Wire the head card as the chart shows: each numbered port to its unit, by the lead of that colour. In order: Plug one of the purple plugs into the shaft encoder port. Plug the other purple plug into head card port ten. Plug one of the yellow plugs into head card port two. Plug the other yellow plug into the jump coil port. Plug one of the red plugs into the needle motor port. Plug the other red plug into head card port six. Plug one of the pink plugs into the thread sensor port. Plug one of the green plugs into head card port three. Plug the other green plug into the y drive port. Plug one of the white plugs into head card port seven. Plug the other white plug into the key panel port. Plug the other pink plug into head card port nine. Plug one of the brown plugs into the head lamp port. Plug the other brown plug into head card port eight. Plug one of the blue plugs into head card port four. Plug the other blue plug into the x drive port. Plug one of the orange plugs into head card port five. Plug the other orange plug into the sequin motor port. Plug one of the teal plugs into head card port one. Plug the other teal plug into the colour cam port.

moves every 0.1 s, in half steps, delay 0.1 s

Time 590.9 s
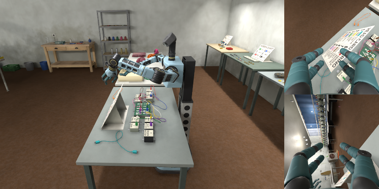C526 R438649706411516457515599506040t519472631i519528631m481528631r481472631e551627770 L435619561463583542574500567040t519528631i519472631m481472631r481528631e526602530

R476550501534454478500
R479556499544460468500
R481562499555466458500
R478564498564476451500
R479562499572486449500e401410428
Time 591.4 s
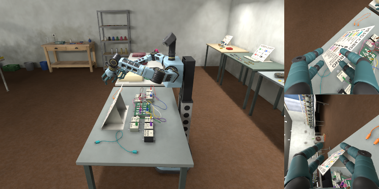C526 R433661704436542436523590536040t519472631i519528631m481528631r481472631e538619766 L435619561463583542574500567040t519528631i519472631m481472631r481528631e527601530

R481560499578498450500e404420415
R485560497580508454500t500504500i500496500m500496500r500504500e405440405
R487564493580520458500t500506499i500490498m500490498r500510498e408462397
R488566490579530465500t500503500i500497500m500497500r500503500e408486388
R489572488577540475500t500508498i500489497m500489497r500512497e411510382
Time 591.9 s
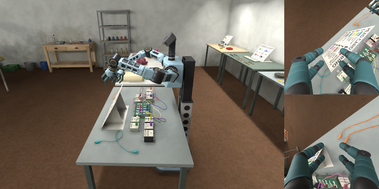C526 R429676704460586468547549574034t519475631i519525631m481525631r481475631e519605750 L434619561463583542574500567040t519528631i519472631m481472631r481528631e527601530

R489578488576548485500t500500501i500502501m500502501r500498501e419538380
R490588485571556494500e423568371
R490596485564560502500e433594363
R492598484547548507500t500498500e451600385
R495596487525532509500e474592416
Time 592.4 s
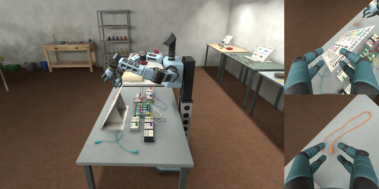C526 R426692705471592528575504566030t519477632i519523631m481523631r481477631e503612726 L434620561463583542574500567040t519528631i519472631m481472631r481528631e527601530

R500572491
hold
hold
hold
hold
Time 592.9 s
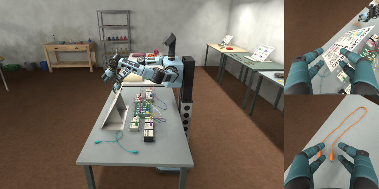C526 R425705703473586542584500554032t519476631i519524631m481524631r481476631e500623716 L435619561463583542574500567040t519528631i519472631m481472631r481528631e527601530

R503502501
R504512500500504500500
R505532497500514500500
R508552494500518500500
R506564495
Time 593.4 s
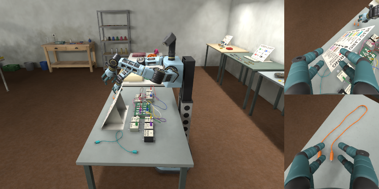C526 R425707703474587543585500553032t519476631i519524631m481524631r481476631e500625714 L435620561463583542574500567040t519528631i519472631m481472631r481528631e527601530

R505562497500508500500
R504552500
R505538502
R505524502
R504514503
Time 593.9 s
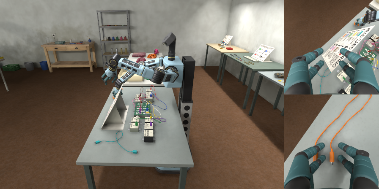C526 R426718702477587544588499547032t519476631i519524631m481524631r481476631e501635707 L434620561463583542574500567040t519528631i519472631m481472631r481528631e527601530

hold
Rt500505500i500495500m500495500r500505500
hold
Rt500505500i500495500
Rt500505500i500495500m500494500r500505500
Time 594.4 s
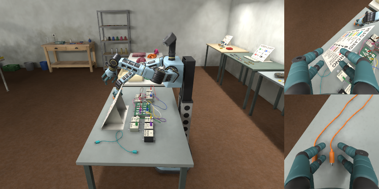C526 R426719702477587544588500547026t519479631i519521631m481523631r481478631e501636706 L435619560463583542574500567040t519528631i519472631m481472631r481528631e527601530

Rt500505500i500495500r500505500
Rt500505500i500495500m500494500r500505500
Rt500505500i500495500m500494500r500506500
Rt500505500i500495500m500494500r500506500
Rt500505500i500495500m500494500r500506500
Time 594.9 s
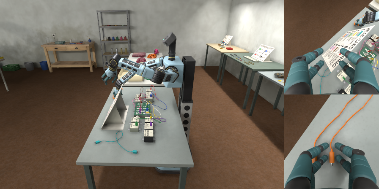C526 R426719702477587544588500547012t519486631i519515631m481518631r481483631e501636706 L435619561463583542574500567040t519528631i519472631m481472631r481528631e526601530

Rt500505500i500495500m500494500r500506500
R503506501t500505500i500495500m500494500r500506500
Rt500505500i500495500m500493500r500503500
Rt500502499i500497499m500495498r500504498
Rt500509495i500485492m500481492r500517492
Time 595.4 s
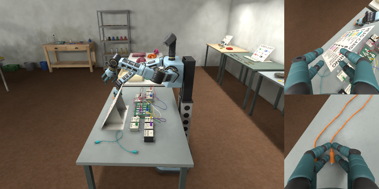C526 R426719702477587544588499547000t519493631i519508631m481515632r481488632e501636706 L435619561463583542574500567040t519528631i519472631m481472631r481528631e526601530

Rm500481491r500518491
Rt500504498i500492496m500487495r500512496
R503504501t500498500i500500499m500494498r500504499
R503498501t500495501i500504501m500496500r500501500
R503486501498500501500i500504501
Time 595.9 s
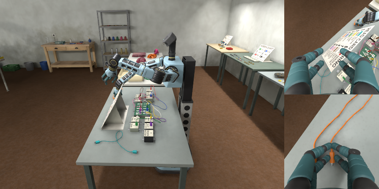C526 R426719702477587545588499547000t519494630i519506630m481514631r481489631e501636706 L435619561463583542574500567040t519528631i519472631m481472631r481528631e526601530

R503466501m500495500
R504436503t500499500i500501500m500494498r500503499
R504406503m500493498r500504499
R511394512500492500500
R528400528500476500500m500493497r500505498
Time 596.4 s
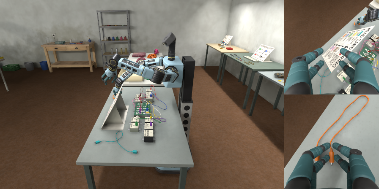C526 R426711702476587544588500547004t519490631i519510631m481513632r481487632e500629711 L434620561463583542574500567040t519528631i519472631m481472631r481528631e527601530

R549422551500458500500m500492497r500506498
R568450570499442498500r500507498e556434649
R583474581499432498500m500492497e579458660
R589486584499428498500r500508497e600488660
R591490583499426498500m500491496r500509497e622508655
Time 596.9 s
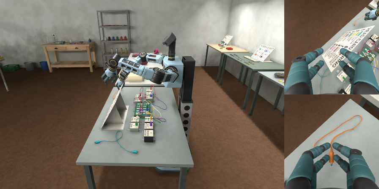C526 R434697712465586536571500570003t519490631i519509631m481512632r481487632e507614736 L434620561463583542575500567040t519528631i519472631m481472631r481528631e527601530

R591492583499424498500e637522641
R591494583499424498500m500490496r500510496e650530622
R593498582500426500500e659534602
R597504578500430500500m500490496r500511496e663534579
R600512574499434503500e660536556
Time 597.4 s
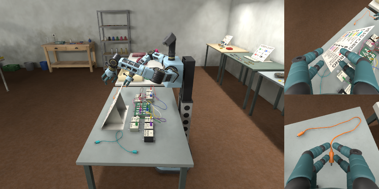C526 R452696728452587513526500597004t519490631i519510631m481512632r481487632e534617764 L435619561463583542575500567040t519528631i519472631m481472631r481528631e526601530

R601516572500436500500m500489495r500512495e655534538
R601520572500438500500e649530521
R602520571500438500500m500488495r500513495e637526507
R602522571500440500500
R604522570498440501500r500514494
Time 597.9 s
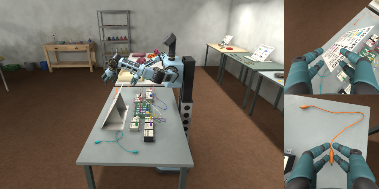C526 R472699743452587491481500598004t519490631i519510631m481512632r481488632e566624773 L435619561463583542575500567040t519528631i519472631m481472631r481528631e526601530

R605522571500440500500
R607514566498446501500m500487494r500514494
R612504554500458500500r500515494
R618490540498472501500m500486494
R623480528500484500500e612506451
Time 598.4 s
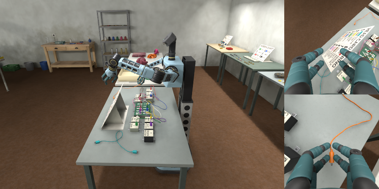C526 R493703756458587473445500584004t519490631i519510631m481512632r481488632e588627769 L435619561463583542575500567040t519528631i519472631m481472631r481528631e526601530

R621484520m500485494r500515493e608506443
R613504513r500516493e588508445
R591536509
R557574506m500484493
R527596504r500517493
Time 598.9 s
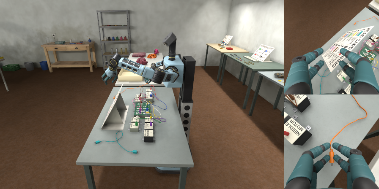C526 R516702760460587470440500580004t519490631i519510631m481512632r481489632e608628759 L435619561463583542575500567040t519528631i519472631m481472631r481528631e526601530

R510594502m500483492e473520517
R505574502r500517492
R504546500m500482492
R504524498
Rr500518492
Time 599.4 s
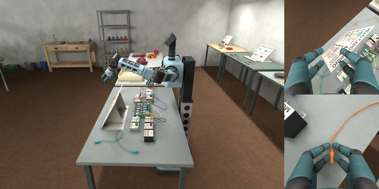C526 R520719761460587469440501580004t519490631i519510631m481512632r481489632e605631761 L434620561463583542574500567040t519528631i519472631m481472631r481528631e526601530

Rm500481491
hold
Rm500480491r500518491
hold
Rm500480491r500519491
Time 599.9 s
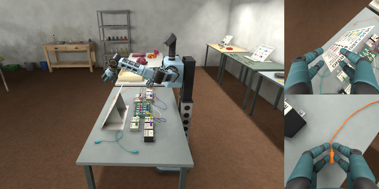C526 R520719761461587470440500580004t519490631i519510631m481512632r481489631e604631761 L435620561463583542574500567040t519528631i519472631m481472631r481528631e526601530

Rm500479490
Rt500495500i500506500m500484491r500514492
Rt500485500i500515500m500495493r500502494
Ri500515500m500498494r500500494
Rm500500495r500498496
Rm500502498r500497498
Rm500504500r500495500
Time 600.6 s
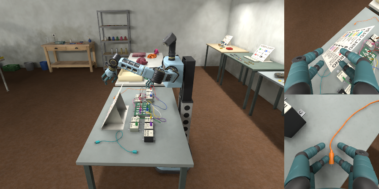C526 R520720761461587470440501580031t519476631i519523631m481513627r481486627e604631761 L434620561463583542574500567040t519528631i519472631m481472631r481528631e526601530

Rm500506501r500494501
Rm500509503r500492503
Rm500509504r500493504
Rr500494503
Rm500504502
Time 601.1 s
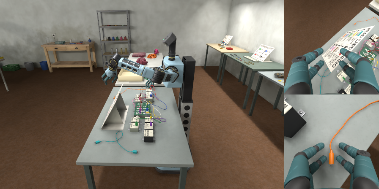C526 R520720760461587470440501580034t519475631i519525631m481521629r481478629e604631761 L435619561463583542574500567040t519528631i519472631m481472631r481528631e526601530

Rm500504501
Rm500504501r500498501
R503494501r500498501
R503480501501500502500
R501456502m500502501
R500428500m500500501
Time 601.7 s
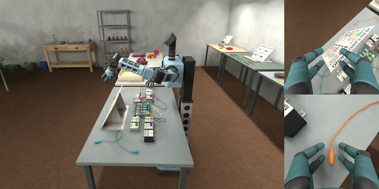C526 R520718761460587470440500580034t519475631i519525631m481526631r481474631e605631761 L434620561463583542574500567040t519528631i519472631m481472631r481528631e526601530

R502424499m500499500r500501500e529484482
R502446499
R502474499
hold
hold
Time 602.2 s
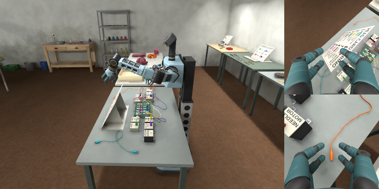C526 R520707761460587470440500580034t519475631i519525631m481525631r481475631e609628758 L435619561463583542574500567040t519528631i519472631m481472631r481528631e526602530

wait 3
R502498499
R502498499
hold
hold
R496470497t500497500i500503500m500503500r500497500
R491438496498500501500
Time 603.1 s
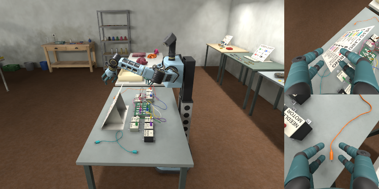C526 R520707761460587470440500580034t519475631i519525631m481525631r481475631e609628758 L435619561463583542574500567040t519528631i519472631m481472631r481528631e526602530

R481394494e508488494
R476366492e506490495
R470346491e500490500
R470338491498498501500e489492508
R470336491e477492517
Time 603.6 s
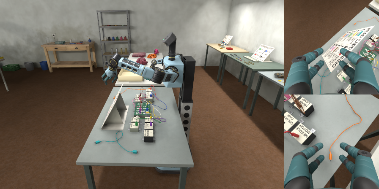C526 R516687760460586470440500580040t519472631i519528631m481528631r481472631e611626757 L435619561463583542574500567040t519528631i519472631m481472631r481528631e526601530

R469336492e470490525
R469336492e456490532
R466338491498498501500e442488540
R450344486e421484548
R428364479496496502500e395480555
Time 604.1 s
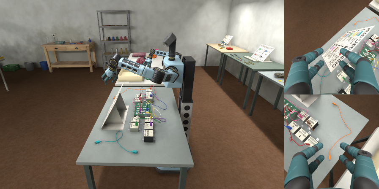C526 R509654758460586469439500579040t519472631i519528631m481528631r481472631e605624762 L435619561463583542574500567040t519528631i519472631m481472631r481528631e526601530

R395402472497496504500
R367440466497494504500
R348472460496494505500
R340488457497494506500
R340490457497494506500
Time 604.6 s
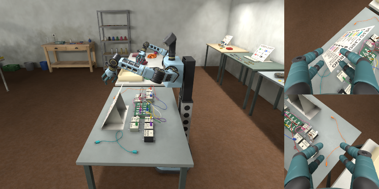C526 R488635753460585467437501577040t519472631i519528631m481528631r481472631e580619772 L434619561463583542574500567040t519528631i519472631m481472631r481528631e526601530

R343480458497494506500
R350458459
R361436462498496505500e348472460
R386426467
R414428473
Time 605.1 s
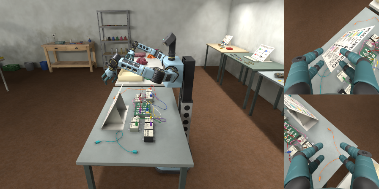C526 R456629745460584462433502574040t519472631i519528631m481528631r481472631e547616769 L434619561463583542574500567040t519528631i519472631m481472631r481528631e526601530

R450450483
R477472491
hold
hold
hold
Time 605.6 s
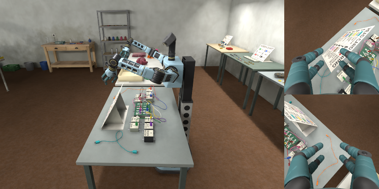C526 R445620741459583462433501574040t519472631i519528631m481528631r481472631e534611763 L435619561463583542574500567040t519528631i519472631m481472631r481528631e527602530

hold
R502500499 B500499498
B498495490
B496490479
B493484468
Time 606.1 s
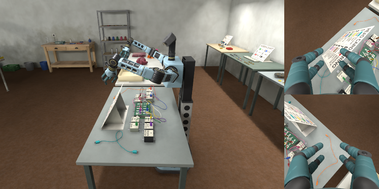C526 R446620743459583463434500575040t519472631i519528631m481528631r481472631e536611764 L434620562463583542575500566040t519528631i519472631m481472631r481528631e526602531

B491479457
B489474447
B488470438
B486466431
B484464425
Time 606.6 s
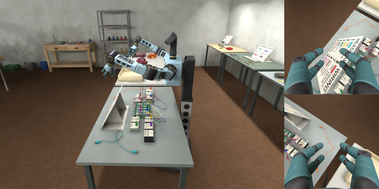C526 R469620775453583470447500585040t519472631i519528631m481528631r481472631e562611781 L428619599470583548585500553040t519528631i519472631m481472631r481528631e514602553

B482462421
R507498501499500503500 B482460418
B482459416
B482460416
B482461418
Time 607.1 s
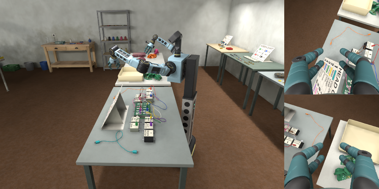C526 R522620820446583484472500596040t519472631i519528631m481528631r481472631e613611800 L433619662485583554596500527040t519528631i519472631m481472631r481528631e502602594

B483462422
B484464427
B486468434
B488472442
B490476451
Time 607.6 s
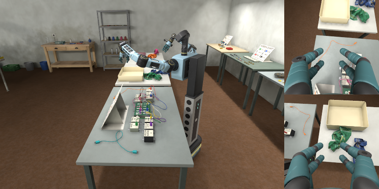C526 R583620848443582499499500600040t519472631i519528631m481528631r481472631e664611804 L455619720500583556600500500040t519528631i519472631m481472631r481528631e502602635

B492480460
B494486471
B496492483
hold
hold
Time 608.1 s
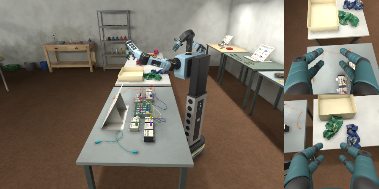C526 R614620855444582507512501599040t519472631i519528631m481528631r481472631e689611800 L470619745507583555599500487040t519528631i519472631m481472631r481528631e506602654

R495498496
hold
hold
hold
hold
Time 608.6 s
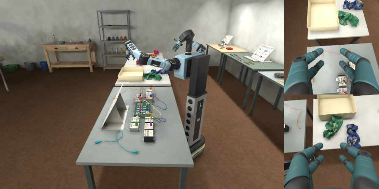C526 R613620854444583507512500599040t519472631i519528631m481528631r481472631e689611800 L470620744507583556599500487040t519528631i519472631m481472631r481528631e506602654

hold
hold
hold
L504500498499498498500
L504502500499492494500
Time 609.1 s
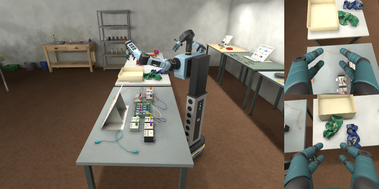C526 R613620854444583507512500599040t519472631i519528631m481528631r481472631e689611800 L470620744507583556599500487040t519528631i519472631m481472631r481528631e506602654

L508506503499486485500
L510512506497478477500
L514516509494470467500
L517522511492460459500
L521524514488452452500
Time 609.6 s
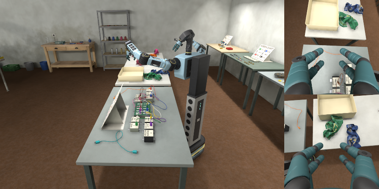C526 R613620854444583507513500599040t519472631i519528631m481528631r481472631e689611800 L471621745511583555599488498040t519528631i519472631m481472631r481528631e506602655

L524528517486444444500
L528530519482436435500
L529534521476430429500
L529536521471422423500
L532540522466416418500
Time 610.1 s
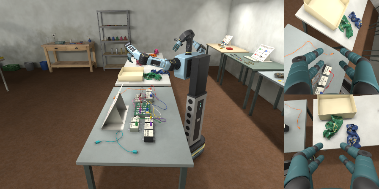C526 R613620854444583507512500599040t519472631i519528631m481528631r481472631e689611800 L476627749523582553579453538040t519528631i519472631m481472631r481528631e505603659

L534540523460410415500
L537540523454406409500
L538540525448404405500
L535542524440400403500
L536542526435400401500
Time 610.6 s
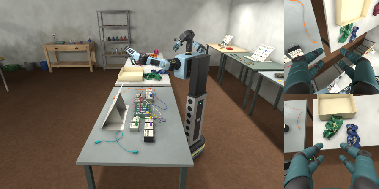C526 R613620854444583507513500599040t519472631i519528631m481528631r481472631e689611800 L483635754540577550504444583040t519528631i519472631m481472631r481528631e505605664

L535542524428398400500
L536540526423398400500
L534538525419400400500
L534536525414402400500
L531536524410406401500
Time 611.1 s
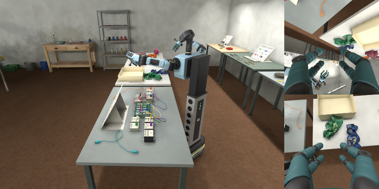C526 R613620854444583507513500599040t519472631i519528631m481528631r481472631e689611800 L490644760556567549427513567040t519528631i519472631m481472631r481528631e504608671

L531534524408410401500
L528534524407414404500
L525532523406418407500
L523532522408424410500
L522530520410428414500
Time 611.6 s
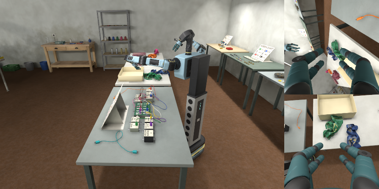C526 R613620854444583507513500599040t519472631i519528631m481528631r481472631e689611800 L496651766568555549445582485040t519528631i519472631m481472631r481528631e505611677

L519528519413434417500
L518524518418440421500
L515522515424446427500
L515520515428452432500
L513518511434458438500
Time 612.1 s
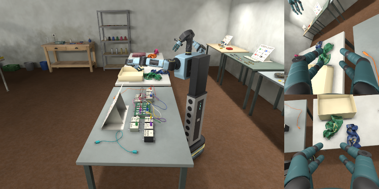C526 R613620854444583507513500599040t519472631i519528631m481528631r481472631e689611800 L500656770573543552514565426040t519528631i519472631m481472631r481528631e505615682

L513516511440464446500
L509514509448470453500
L508512507456474460500
L505510506465480467500
L505506504474484475500
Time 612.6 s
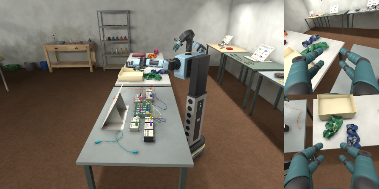C526 R613620854444583507512500599040t519472631i519528631m481528631r481472631e689611800 L502660773576537554552518416040t519528631i519472631m481472631r481528631e506618685

L504504503482490482500
hold
hold
hold
hold
